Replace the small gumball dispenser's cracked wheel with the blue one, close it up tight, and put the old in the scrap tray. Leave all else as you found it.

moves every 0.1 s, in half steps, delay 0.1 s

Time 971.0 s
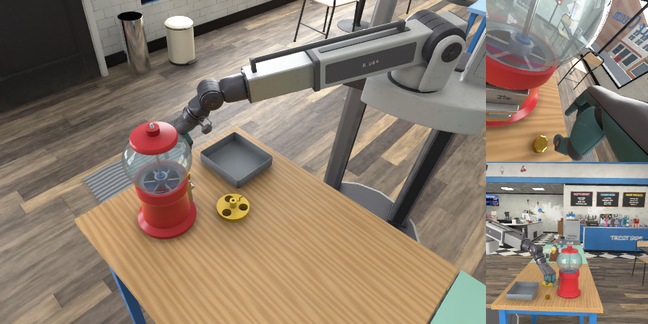C542 R456685451499600500400499490021t515520622i515575623m507536587r492531578l482532570e508629462

R521548502
R510522499500502500500
hold
hold
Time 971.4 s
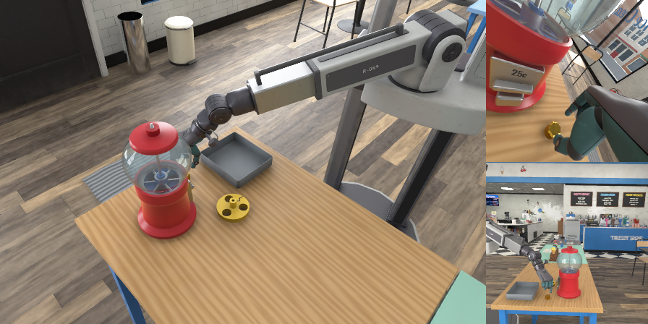C542 R459691452500600500400500493021t515520622i515575623m507536587r492531578l482532570e510635462

hold
hold
R501524498501506498500
R503546499501508498500t500501500i500498500
R501552498500506500500t500504500i500494500
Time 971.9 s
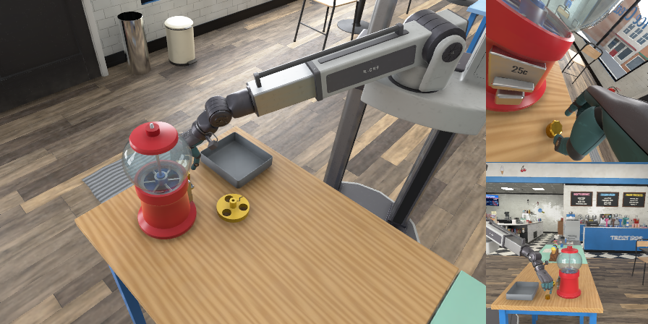C542 R459696452500600500400500497021t515520622i515575623m507536587r492531578l482532570e510639461

R501544498t500508501i500491500
R501526498t500510500i501490499
Rt500511500i501492499
Rt500501499i500499500
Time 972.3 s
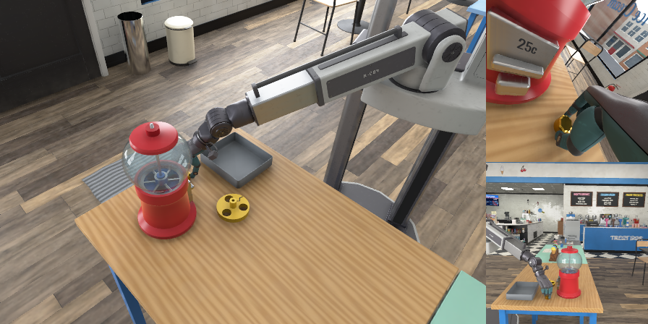C542 R459702452500600500400500498010t515527622i515567623m507536587r492531578l482532570e510644461

Rt501505498i501494499m500500499r500500498l501500499
Rt501509496i501487498m500498496r500499496l501499496
Rt501513496i502485497m500498496l502499496
Rm500498496r500499496l502499496
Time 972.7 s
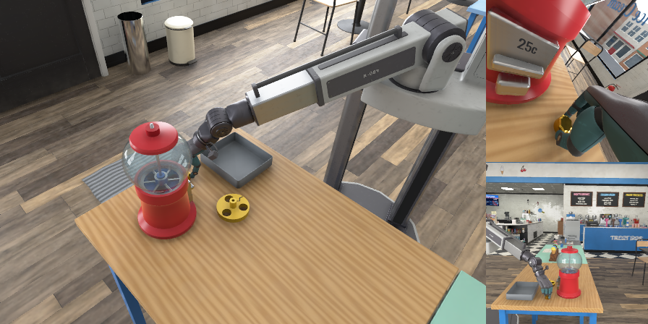C542 R459702452500600500400500498008t515527622i515566623m507535583r492531575l483532567e510644461

Rt501515496i502486497m500498496r500499496l502500496
Rm500498496r500499496l501499496
Rm500499496r500499496l501499496
R498496499500498500500m500499496r500499496l500499496
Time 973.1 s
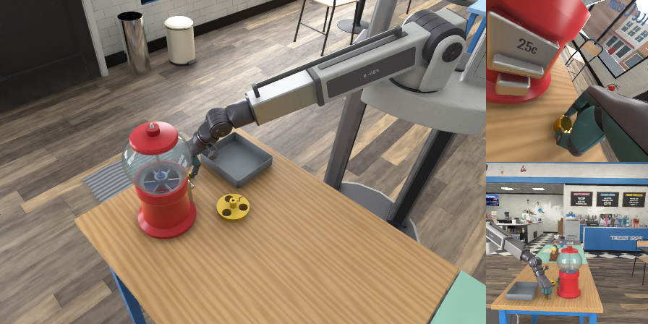C542 R459702452500600500400500498007t515527622i515565623m507533579r492530572l484531562e510644461

R498470499500494500500m500499496r500499496
R499440497500486500500m500499496r500499496l500500498
R501420498500480500500m500499496r500499496l500501498
R500408500500476500500
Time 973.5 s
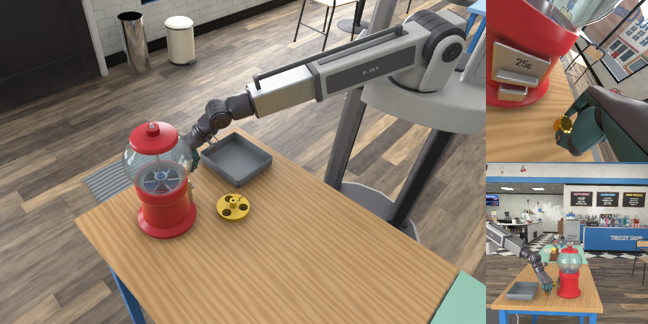C542 R459694452500600500400500490007t515527622i515565623m507532575r492528568l483530559e510638462

R501398498500472500500m500500497r500500497
R499394497500468500500
R498392499500466500500
R498390499500466500500m500501498r500501498
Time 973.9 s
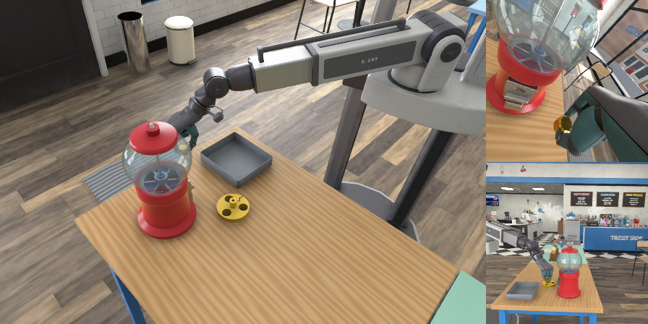C542 R459668452500600500406500466007t515527622i515565623m507532572r492528565l483531557e509615468

R501390498500468500500
R499392497500468500500
R499390497500468500500
R499390497498466499500
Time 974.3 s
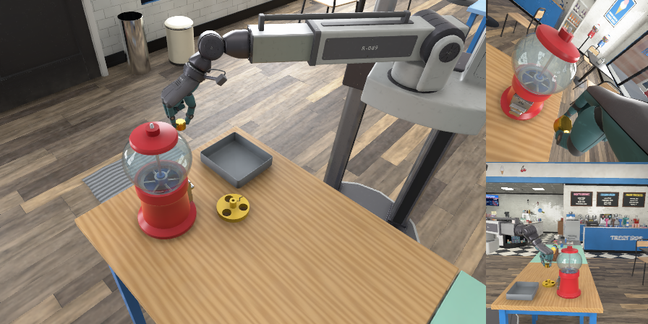C542 R459647452499600500416500446007t515527622i515565623m507533570r492529564l483531557e506600472

R499394494499464497500
R497398491501464498500
R495408485500464500500
R494418477500464500500
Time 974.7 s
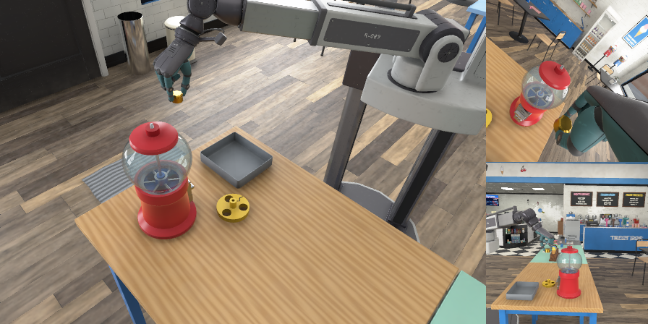C542 R459621450499600500436500423007t515527622i515565623m507533570r492529564l483531557e499575475

R490424457499466497500
R485430435499468497500
R481458413500470500500
R478494399500470500500
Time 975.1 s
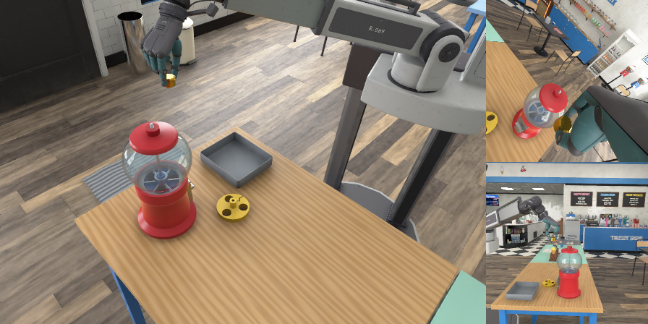C542 R456608437500600501457500410007t515527622i515565623m507533570r492529564l483531557e489563467

R477518394500468500500
R479528400498468499500
R483530420498474499500
R489526445499484502500
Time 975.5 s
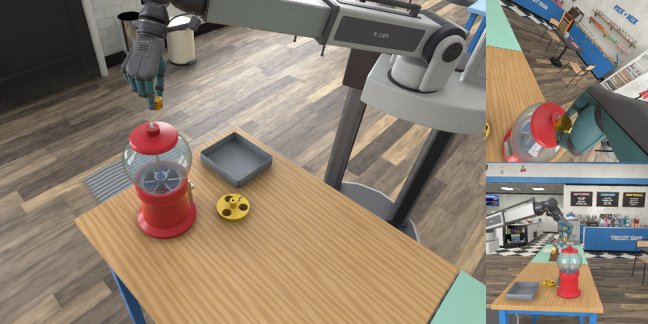C542 R452612419500600501477501403007t515527622i515565623m507533570r492529564l483531557e480566453

R495514471499492502500
hold
R501500498
hold
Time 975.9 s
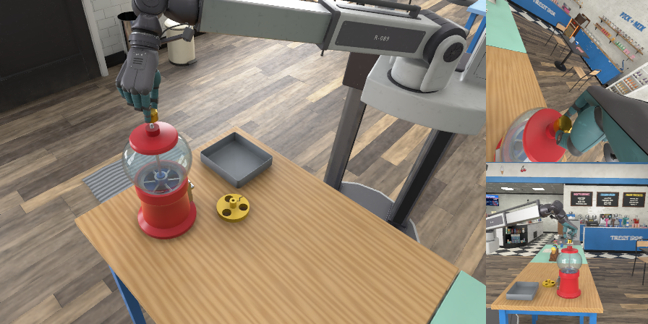C542 R451614413500600500483500402007t515527622i515565623m507533570r492529564l483531557e476569447

hold
R499502497500494500500
R499506494500488500500
R499510494500490500500
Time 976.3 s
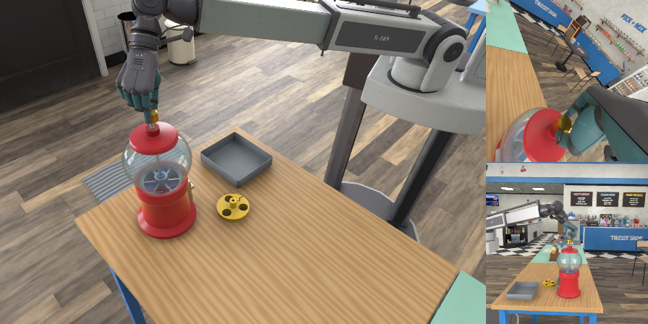C542 R451615413500600500486500401007t515527622i515565623m507533570r492529564l483531557e476569447

R498514496
R499516497
R501516498
Rt502514496r499500498
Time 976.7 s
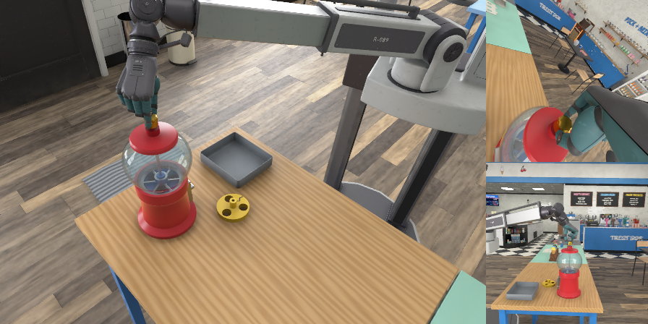C542 R451618413500600500489500401007t515527622i515565623m507533570r492529564l483531557e474572446

hold
hold
R501502498501506498500
R501502498500514500500
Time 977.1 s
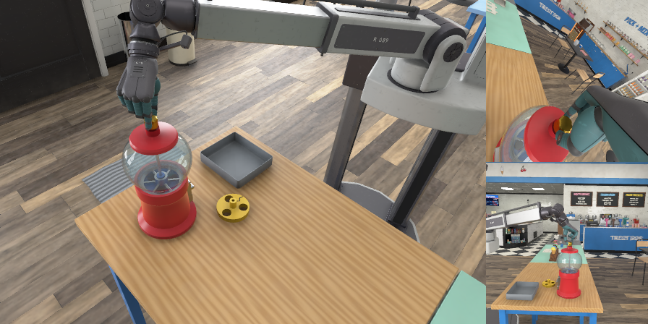C542 R450619413500600500488500401007t515527622i515565623m507533570r492529564l483531557e474573446

R500500500500524500500
R500502500500538500500
R502502501500564500500t504515496
R502502501500588500500
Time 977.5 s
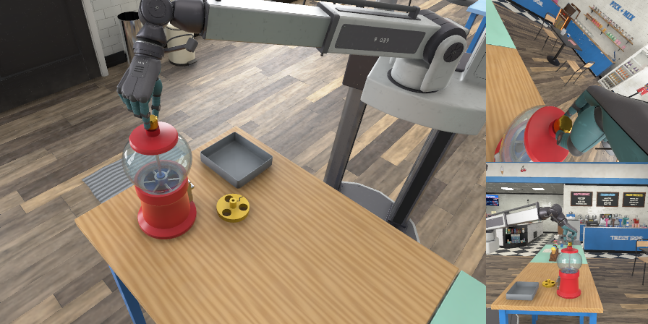C542 R450619413500600500457500410007t514528622i515566623m507533570r492529564l483531557e483573446

R502502501502600501500
R503502499502602501500
R503502499502602501500t502512496
R503502499502602501500
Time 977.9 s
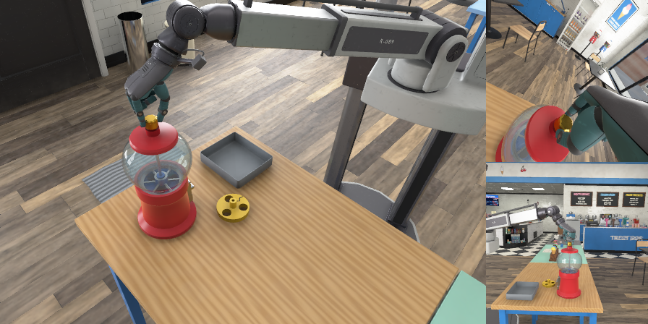C542 R451619413501600500407501464006t516530622i515568623m507533570r492529564l483531557e498573435

R501502498502602501500
R501502498502602501500
R501502498503602499500
R501502498503602499500
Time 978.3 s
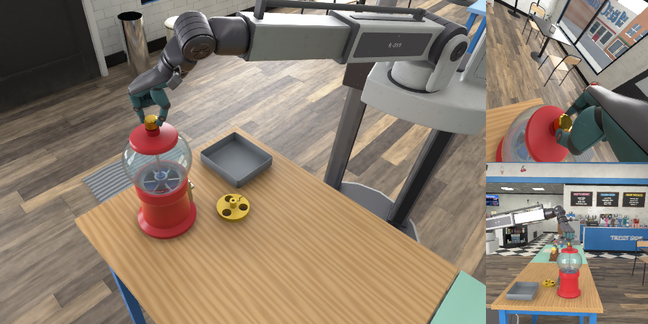C542 R451619413500600499404501529006t516529622i515568623m507533570r492529564l483531557e501573422

R500502500503604499500
R499502502503600499500t500508498i501488498r500500499
R499502502501576498500t500503499i500497499
R501502503501548498500t500501500i500501500r499500500l500500499
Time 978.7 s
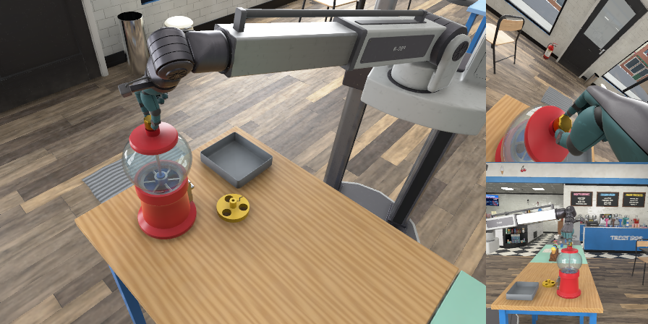C542 R451619413499600499448500586007t516528622i515566623m507533570r492529564l483531557e491573405

R501502503501524498500t500501499i500502500r499500500l499500500
Rt500501499i500502500r500500499l500500501
Rt500501499i500502500r501500500l501500501
Rt501499500i500504500l501500500
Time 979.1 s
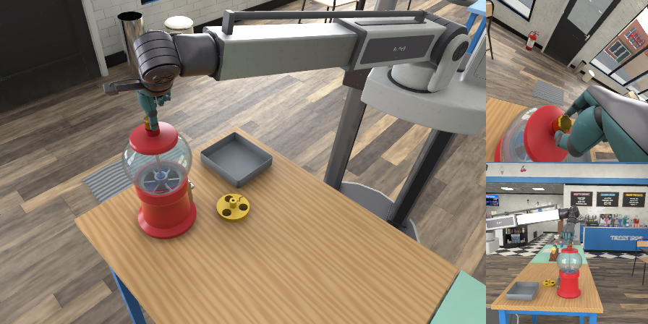C542 R451619414500600499462500593010t516526622i515569623m507533570r492529564l482531557e486573402

Rt501498500i500504500
Rt501498500
Ri500502500
R500498500
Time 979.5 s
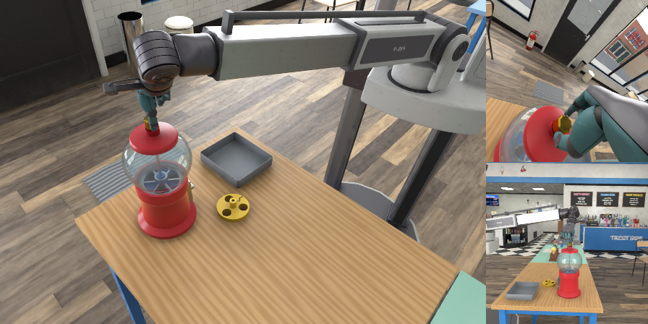C542 R451619414500600500462500593014t517523622i515572623m507533570r492529565l483531556e486573402

hold
R500500500r499500500
hold
Rt500501500
R498496499t499496500i500503500m500500506r500500504l500501504
R498488499t499492500i500507500m500501505r500502509l500500506
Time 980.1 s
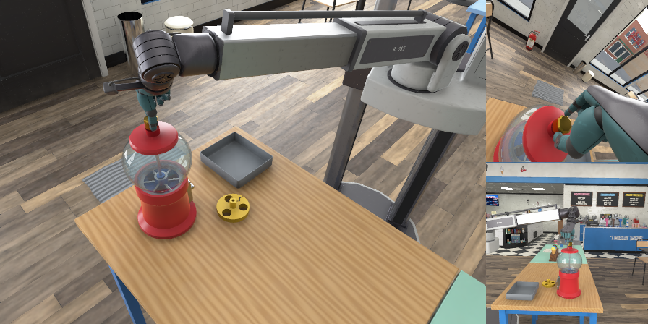C542 R451619414500600500462500593015t517523622i515573623m507533570r492528565l482531556e486573402

R500480500m500502511l500500510
R501476498t499495500m500501505r500502508l500501507
R501480498m499503508l500501507
Rm499502507l500501502
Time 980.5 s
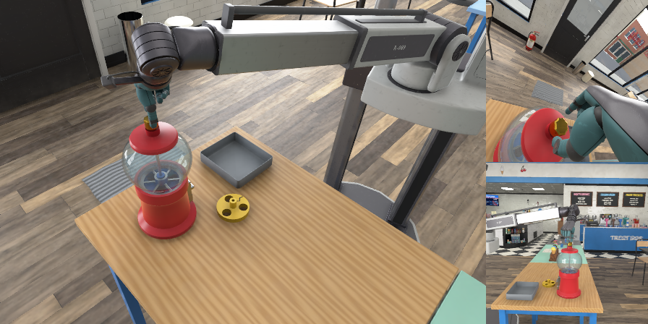C542 R451615414500600500462500593027t516515622i515580623m507534580r492531575l482532566e486569402

Rm500501503r499501502l500501504
Rm500501503l500501502
hold
Ri500501500m500501503
Rt500494501i501507499m499505508
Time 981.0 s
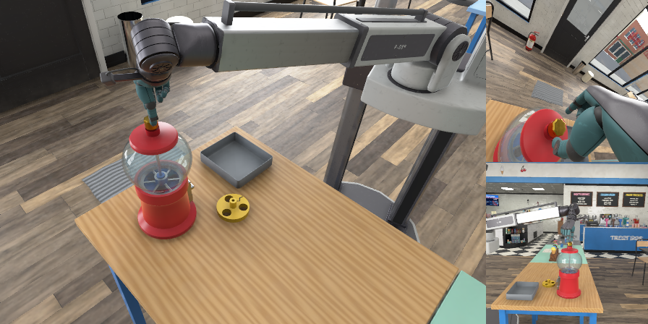C542 R451614414500600500462500593028t515515622i515580623m506536586r491532578l482533570e486568402

Rt500485501i503515498m498521527
Rt500479501i506520497m499550535l500500501
Rt500481499i505517497m500559526
Ri505509498m502547510
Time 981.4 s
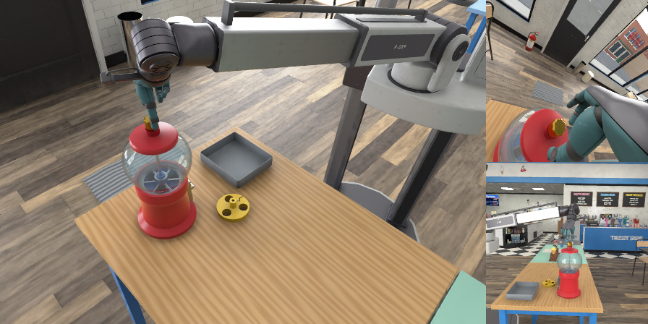C542 R451614414500600500462500593081t515495623i521600620m505581623r491532578l482533570e486568402

Rm502525500
Ri502501500m501509499
hold
R501498496500492500500t500504500i500497501m500496500
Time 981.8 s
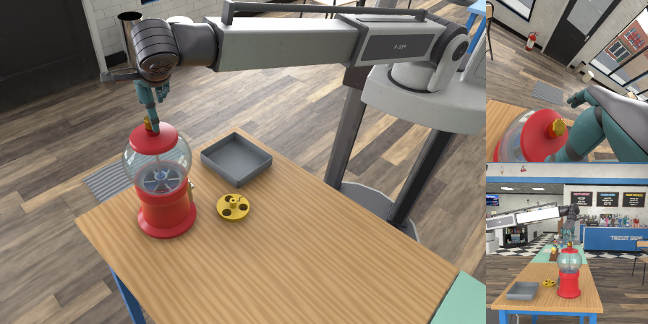C542 R451614414500600500462500593093t515490622i524603619m506605623r491532578l482532570e486568402

R501500491500478500500t500508500i500494502m500492500
R503504492500456500500t500510500i500491502m500489500
R503506495500428500500t500511500i500490502m500489500
R504506498500408500500t500511500i500491502m500489500
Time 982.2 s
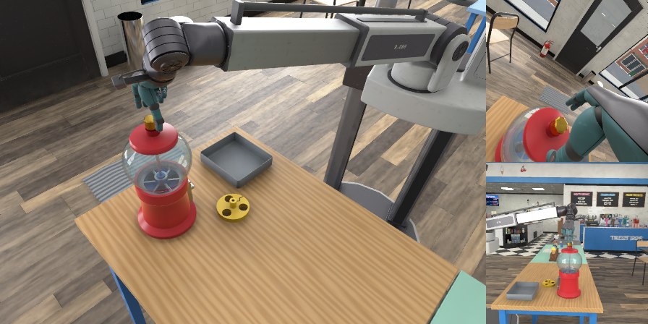C542 R451615413501600500440501580082t515499622i523596621m506595623r491532578l482532570e490569404

R504506501499402502500t500511500i500492501m500489500
R502508501499402502500t500510500i500492501m500489500
R501508503499402502500t500507500i500491500m500489500
R502508501499402502500t500506500i500490500m500489500
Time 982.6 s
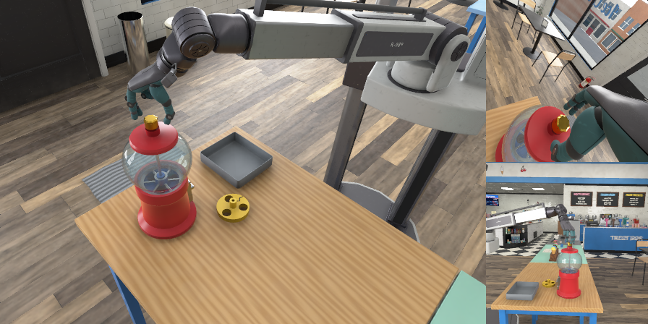C542 R451617413501600501402501520057t515512622i523585623m506582623r491532578l482532570e500571419

R501506503499402502500t500505500i500489500m500489500
R499508502497402501500t500506500i500489500m500495500
R497508501497404501500t500507500i500495500m500495500
R497506498497418501500t500507500i500495500m500499500
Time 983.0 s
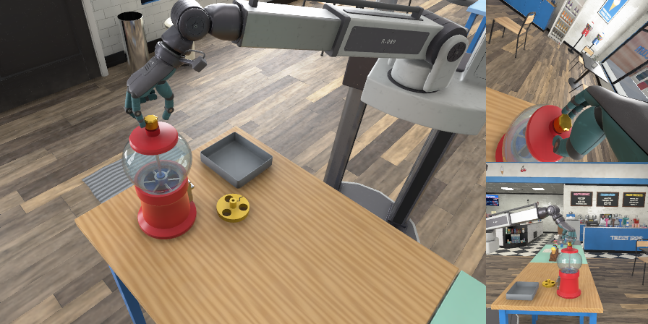C542 R451618414500600501414501449038t515519622i524572623m506572623r491532578l482532570e498572436

R497504498498442499500t500507500i500499500
R499502497498466499500t500504500i500501500m500501500
Rt499504500i500502500
Rt500501500i500499500m500499500
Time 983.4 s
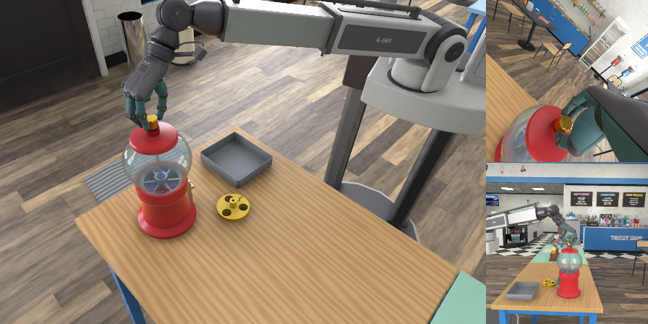C542 R451619413500600500439500421030t516526622i524571623m506571623r491532578l482532570e489573444

R499500497500500500500t501515495i499490498m500491497r500499498l501500499
Rt500501500i500498500m500498500r500500499l501500501
Ri500499500
Rt502523491i499490498m499489496r500499498l501500499
Rt506544475i497477492m499477489r501499496l501499496
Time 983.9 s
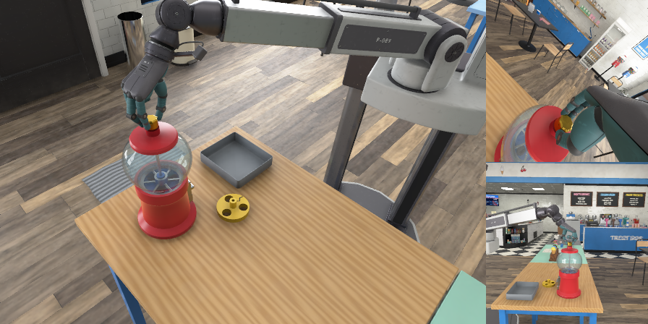C542 R451619413500600500439500420026t515527622i523568623m506569623r491532578l482532570e489573444

Rt509552461i496470488m499471484
Rt508550464r500499496l501499496
Rt507548465i496473489r500499496l501500496
Rt504544471i495477491m500474487r500499496
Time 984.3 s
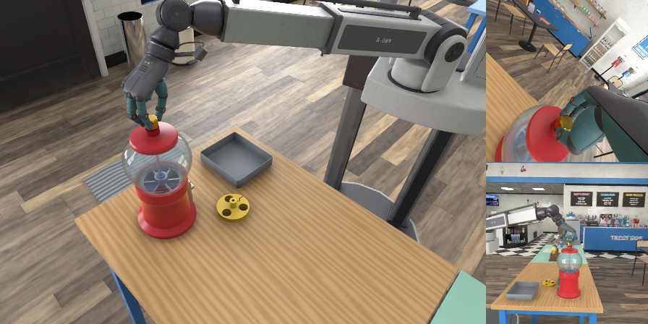C542 R451619413500600500439500420018t518532621i526564622m505566622r492531575l483531566e489573444

Rt501536478i494485494m501479490r500499496l501500496
Rt498529485i494490497m502482493r500499496l501500496
Rt496522490i495495499m502486495r500499496l501500496
R494500501500508500500t494513495i498497499m504490497r500499496l500500496
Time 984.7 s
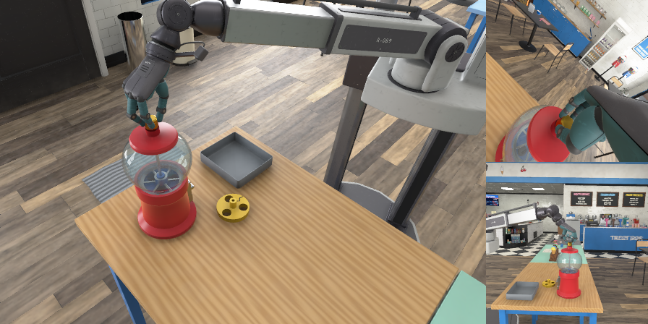C542 R452619413500600500439500420015t520534620i525561622m502567622r492529570l483531561e489573444

R495500504500522500500t492505498i498501500m502494498r500500496l500500496
R496500502501546498500t493503499i499503500m502496498r500500496
R498502503501574498500t494502500m501496499l500500501
R501502503502592501500t496508497i499495499m500491497r500501499l500500504
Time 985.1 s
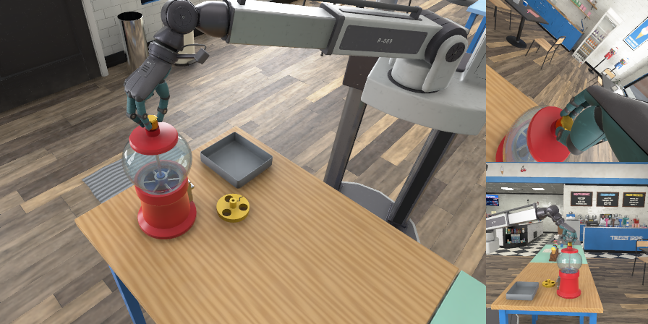C542 R451619413501600500421500438022t516531621i524566622m507569623r492529565l483531555e495573439

R500500500502596501500t501522491i498487497m499483494r500501501l500500505
R500500500502598501500t505536480i497478493m498474488
R500500500502600501500t507542474i496474491m498471486r500500498l501500501
R500498500503598499500l501500499
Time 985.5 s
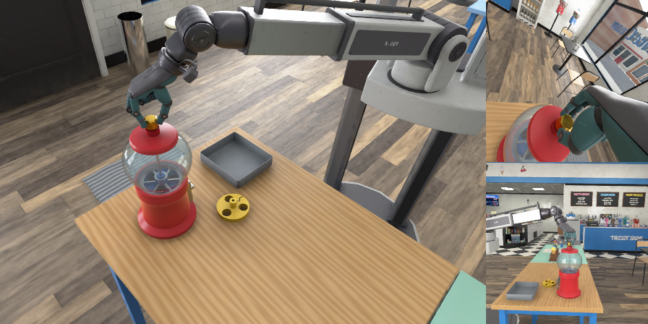C542 R451619413500600499400500506020t514533621i524566622m505569623r492530567l483531559e502573423

R499498502501598498500t506540476i496476492m500473486r500500496
R501500503501598498500t504536480i498478493m500476489
R499500504503600499500t502530485i499482495m501481492l500500499
R501500506503584499500t500516494i500491498m501490497r500500499
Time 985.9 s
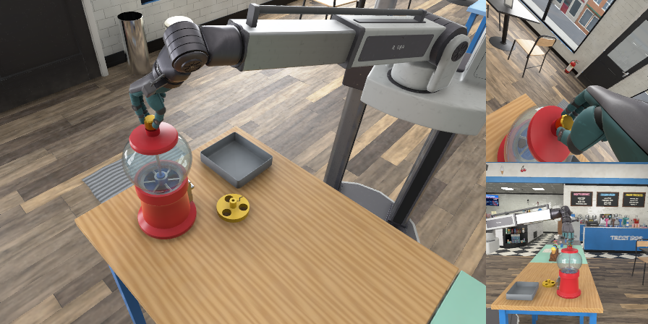C542 R450619412500600499430501571020t516532621i522566623m505567623r492529565l483531557e493573406

R501500506501558498500t499501500i499500500m499500500r500500501l500500501
Rt499500500i499501500m499501500
R502500504502490497500i499501500m499501500
R503500502501450498500t499501499i499501500m500502500
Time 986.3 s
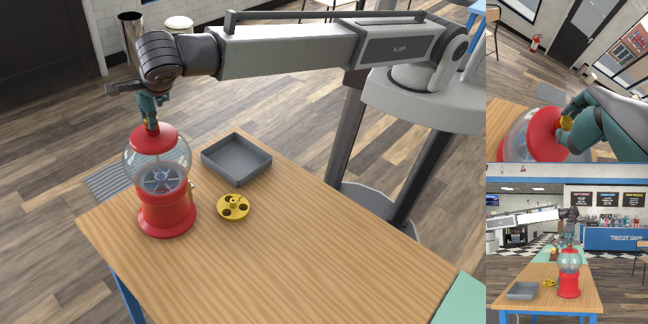C542 R450619413499600499458500591025t516529622i522568623m505568623r493529565l483531557e488573402

R503500499500412500500i499501500
R504500501500390500500t499498499i499505500m500505500
R504500501500384500500t499493499i501508500m501505500r499500503l500500502
R503500499499384502500t499493500i502508500m501503500l500499506
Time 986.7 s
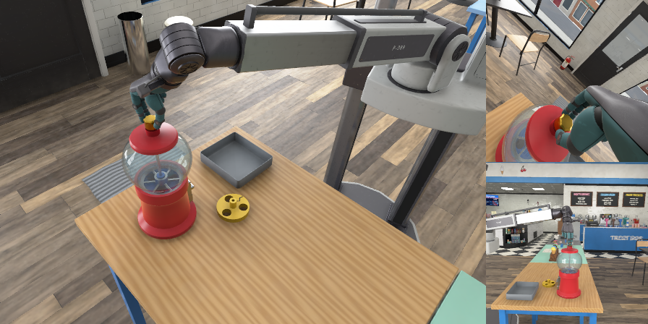C542 R451619413501600500411501545030t516527621i521572623m505572623r492529566l483531558e500573417

R502498501499384502500t500496501i502504500m501500500r499501510l500501510
R501498503499386502500i501499500l500501506
R499498502499384502500i501497500r500502506l500501504
R497498501497384501500t500501500i500496500l500501502
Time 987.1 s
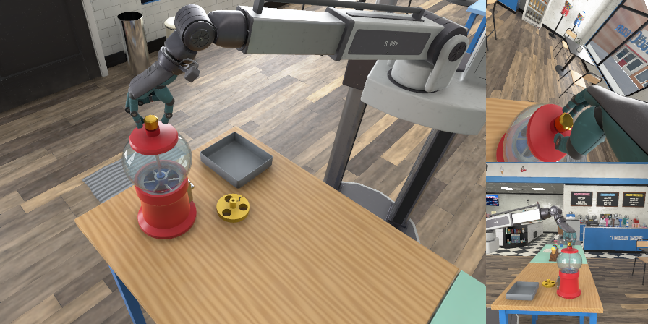C542 R452619413501600502408502462038t515522622i523576623m506573623r491530576l482531566e497573437

R496498499497384501500i500497500r500501502l500501505
R497498498497400501500t500504500m500496500
R496498495497430501500t500505500i500495500m500494500
R498498496497460501500i500495500
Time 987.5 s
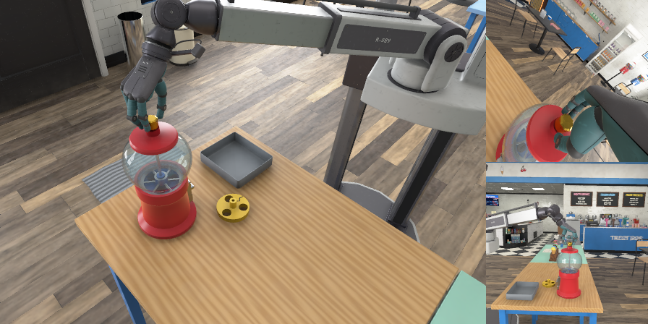C542 R451619413500600501455501411035t515523622i523573623m506572623r492531578l482532570e484573445

R500498500t500504500i500495500m500495500
Rt500501500i500499500m500499500
Rt502523491i499489497m500487495r500499497l500500499
R500500500500510500500t505542476i497477492m499476488r500499496l501499496
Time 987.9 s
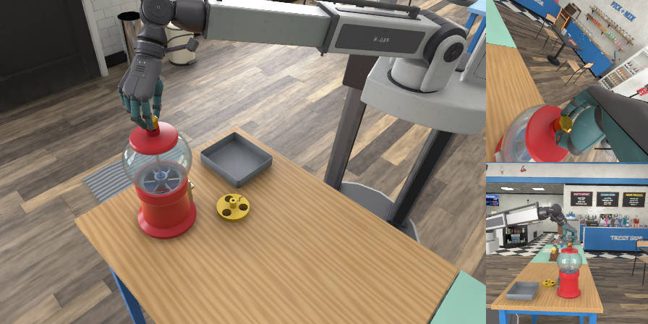C542 R451619413499600500471500404026t516527622i524568623m506568624r492532579l482532570e480573447

R502500501500526500500t506543474i497476492m499475487
R502500501500554500500t505541475m500475487r500499496l502499496
R503500502501586498500t505539477m501475488r500499496l502500496
R504500501501606498500t504535480i497480493m501477489r500499496l501500496
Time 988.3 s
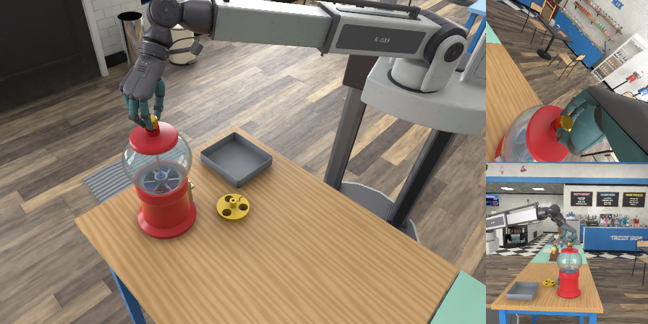C542 R451619413500600500451500413020t516532621i523566622m504566623r492531575l483531566e485573446

R504500498502612501500t502530485i498482495m500480491r500499496l501499496
R505500496502614501500t502523490i498486496m497483493r500499496l500499496
R504500498502614501500t502515494i498491498m496486495r500499496l500500496
R501500498503614499500t502509497i498494499m499489497r500499496
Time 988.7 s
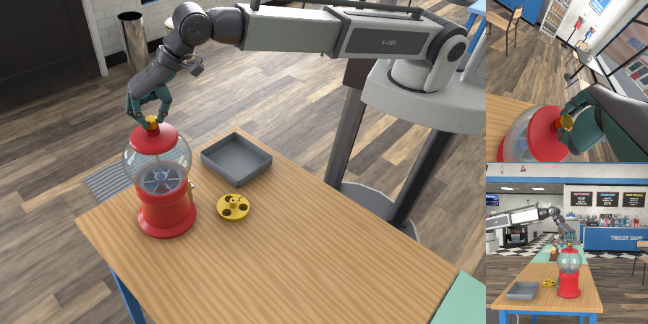C542 R451619413501600499403501477021t515532621i525566623m507569623r492529570l484530561e500573432

R501500498503614499500t501506498i498495499m499491497r500499496l500501498
R501500498503616499500t501510497i498492498m499487496r500500496
R498500499503616499500t501519493i498488497m499484494
R499500502503598499500t500510497i499494499m500492497r500500499
